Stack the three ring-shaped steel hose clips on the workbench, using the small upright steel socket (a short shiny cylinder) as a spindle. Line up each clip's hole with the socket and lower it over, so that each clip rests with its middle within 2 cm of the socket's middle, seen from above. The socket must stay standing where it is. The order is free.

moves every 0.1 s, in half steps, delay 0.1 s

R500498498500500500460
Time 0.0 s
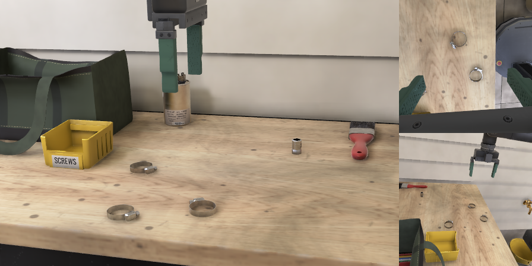C518 R496551467500600500473500404110e437481396

R490506499498504496460
R474520499497512490460
R454538501496520483500
R436556501494526479464
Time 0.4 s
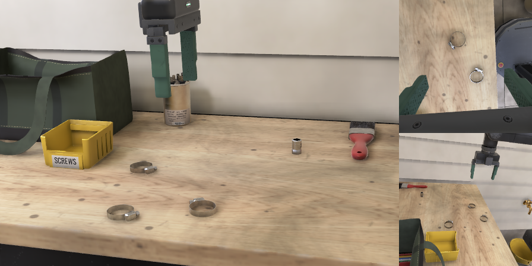C518 R493554467505600498468500405091e435480396

R430572500490528479500
R432582499488530477500
R442590500486530476500
R450598499486530478500
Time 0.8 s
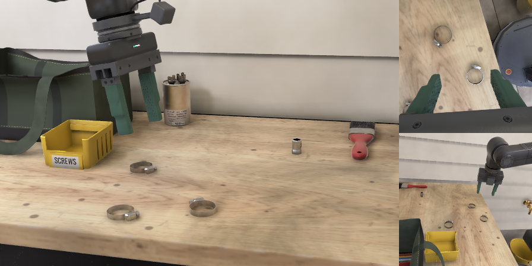C518 R478570467520597488448500414066e429480396

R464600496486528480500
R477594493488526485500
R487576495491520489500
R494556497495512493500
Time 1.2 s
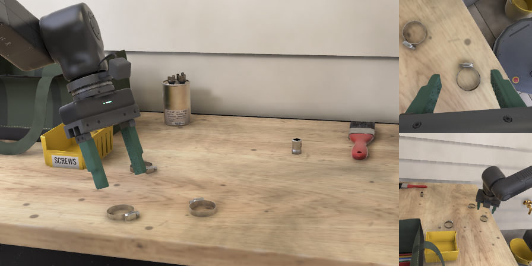C518 R471590467529592473432500426066e427484409

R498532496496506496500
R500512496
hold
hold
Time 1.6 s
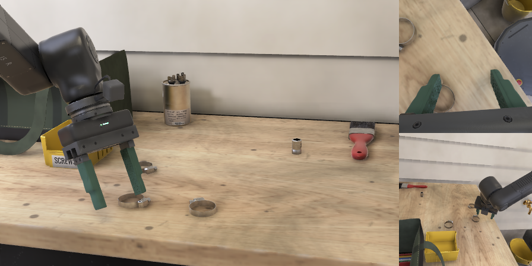C518 R471596467531590470429500429066e427487416

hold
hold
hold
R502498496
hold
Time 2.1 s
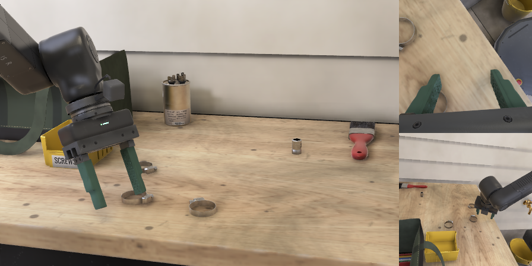C518 R471596467530590470430500429066e427487416

hold
R502498502502498500500
R506498517500488500500
R510498535500478500500
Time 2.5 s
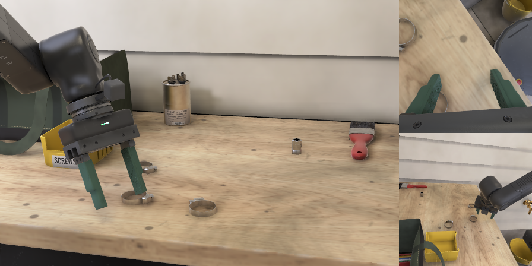C518 R471596467530591471430500429066e427487415

R515502550500470500500
R516502554500468500500
R513510546500474500500
R511516531502482500500
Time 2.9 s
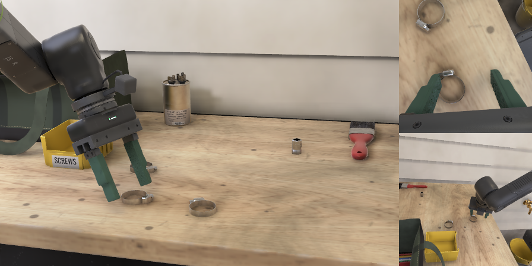C518 R474596476536590477445500416066e427490420

R506520515502490500500
R502518504
R500512498500500500500
hold
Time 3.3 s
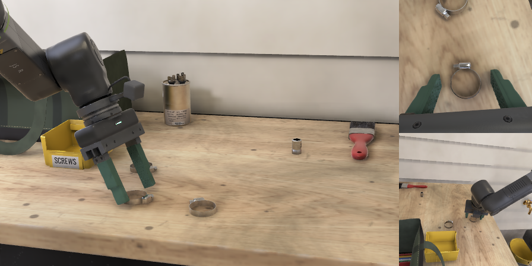C518 R475600481537591480453500412066e428492424

hold
R500498498500500500470
hold
hold
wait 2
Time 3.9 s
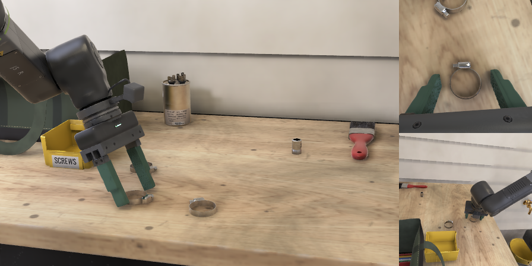C518 R475601481537591480453500412066e428492424

hold
hold
hold
R500500498500500500493
R500500498500500500504
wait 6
R502480498
R506458501500498500500
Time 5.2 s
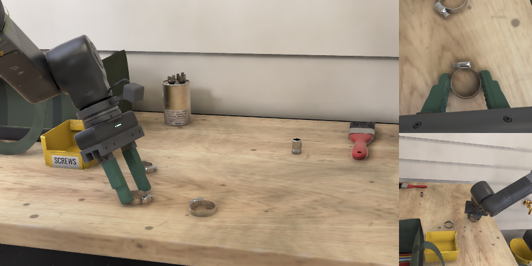C518 R475601481537590480453500412041e428492424

R525440513502490500500
R545436529500480500500
R569450548500472500500
R584472559500466500500
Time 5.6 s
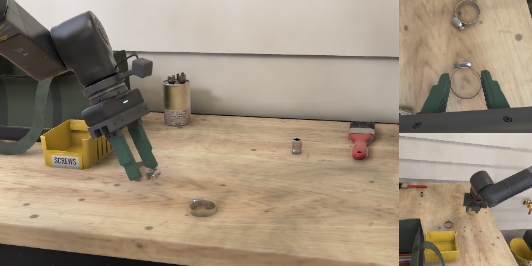C518 R479592483538591482457500410041e429490420

R594490563500462500500
R594496563500460498500
R592498564502458498500
R592498564502456500500
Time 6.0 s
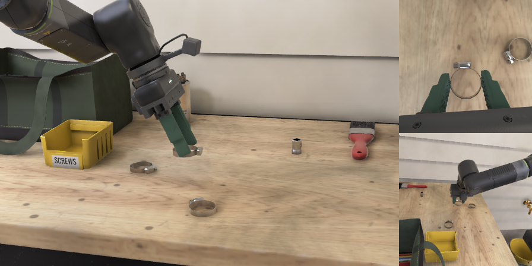C518 R499586498542591493485499401041e437495427

R592500564500454500500
R591500566500454498500
R589500566502454498500
R590498564502456500500
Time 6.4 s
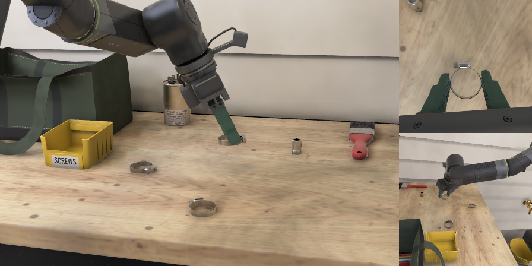C518 R518586512541591507518499402041e447504434

R590500564502458500500
R588502564500460500500
R580506559500466500500
R569510550502470498500
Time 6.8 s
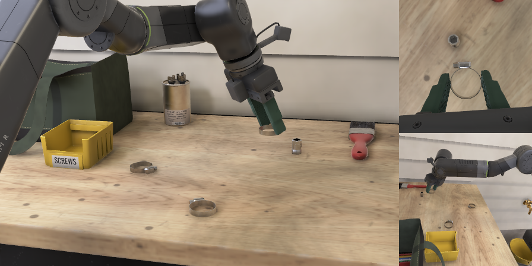C518 R535586524538591518544500410041e460519443

R548514535502478498500
R528516519502486498500
R509510509
R502502500500498500500
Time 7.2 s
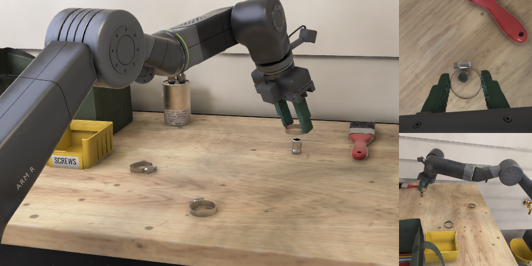C518 R549590534533591526561500421041e469535449

hold
hold
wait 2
R496498498
hold
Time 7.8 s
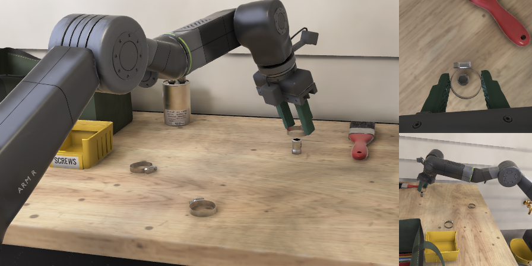C518 R549590535533591526562500422041e469536449

R496498498
hold
hold
hold
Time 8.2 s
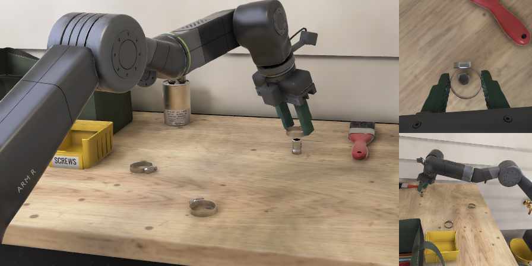C518 R549590535533591526562500422041e469536449

R500510504
R501522508
R501532508
R500530502
R498528498
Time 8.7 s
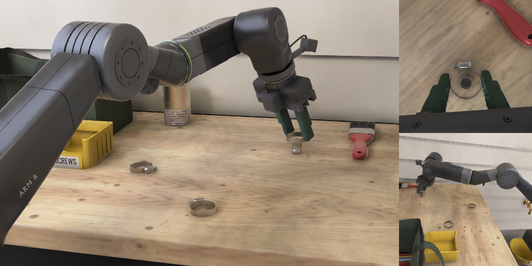C518 R549594536533591526562500422041e469539451

R498522498
R498516498
R498510498500500500520
hold
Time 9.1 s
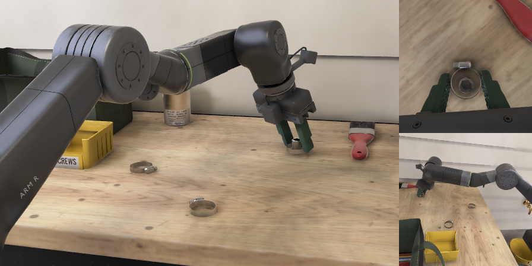C518 R549600536533591526562500422041e470540451

R498500498
hold
hold
hold
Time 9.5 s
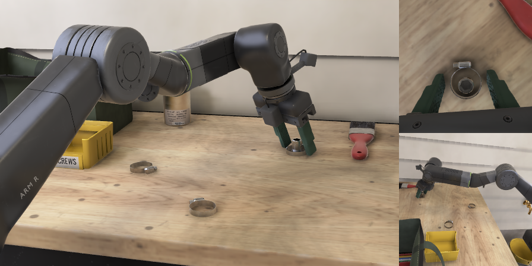C518 R549601536533591526562500422061e470540451

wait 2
R498476498500500500505
R495454493500498500500
R479440472500490500500
R462442446500482500500
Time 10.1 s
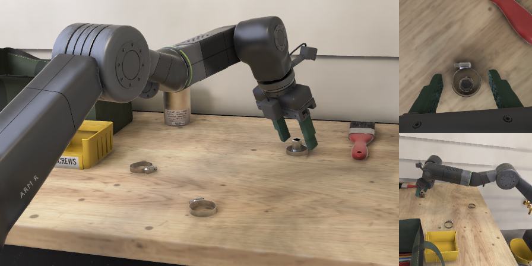C518 R549598536533591526562500422061e469538450

R446456422500472502500
R436480408498464502500
R432494404498458502500
R430498404498454502500
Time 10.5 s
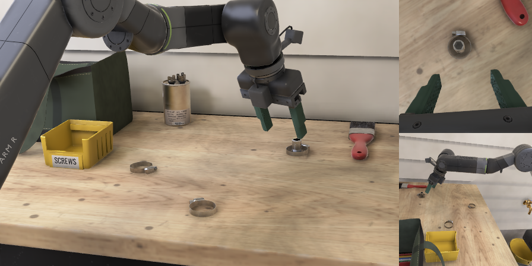C518 R541588524528591531574500433066e462513436

R430500404496452504500
R430500402496450504500
R430502402496450502500
R428502402496450502500
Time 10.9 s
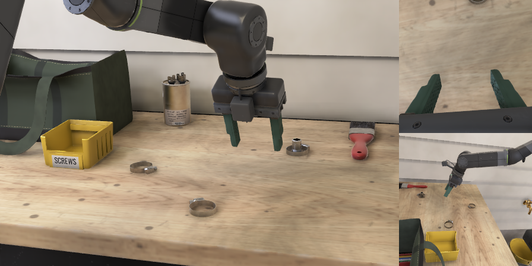C518 R524588501514592537594500466066e456496419

R428502402496452502500
R432504404496454502500
R437516411496458502500
R446526422496462502500
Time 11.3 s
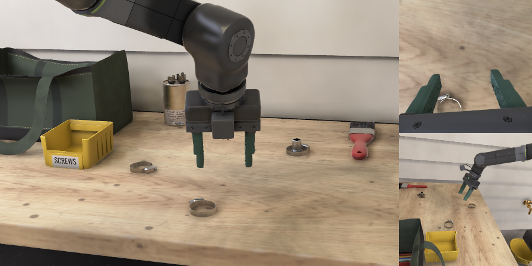C518 R509588481501592538600499500066e449487405

R465534450496472502500
R483534474496482500500
R493522491498492500500
hold
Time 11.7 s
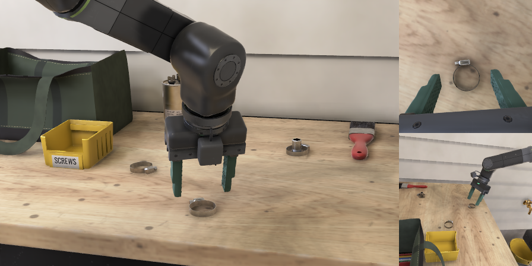C518 R501595470493593535598500521066e448485401

hold
hold
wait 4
R500500500
hold
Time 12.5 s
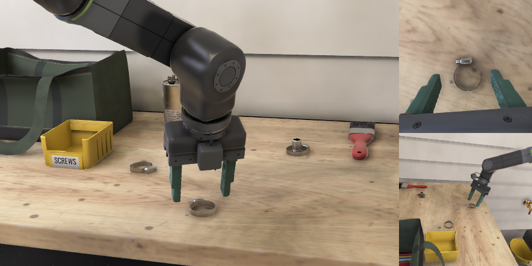C518 R501596469492593535598500522066e448485401

R500498498
hold
R500504500
R500518504500498500500
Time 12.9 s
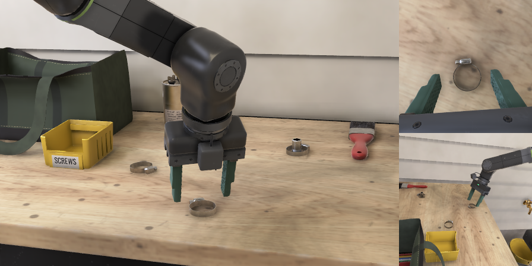C518 R501596469492593535598500522066e448485401

R500524504
R500522502500498500500
R498516498
hold
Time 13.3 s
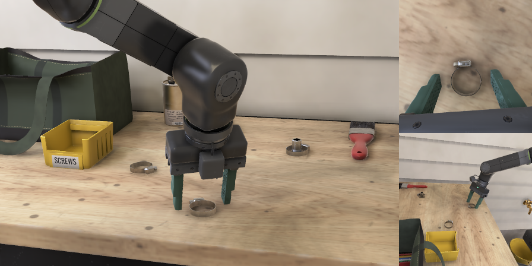C518 R501599470492593535597500523066e450487404

hold
hold
R500498500500500500470
hold
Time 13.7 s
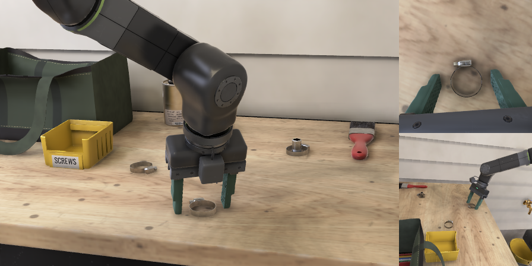C518 R501601470492593535597500524066e450487404

hold
hold
hold
hold
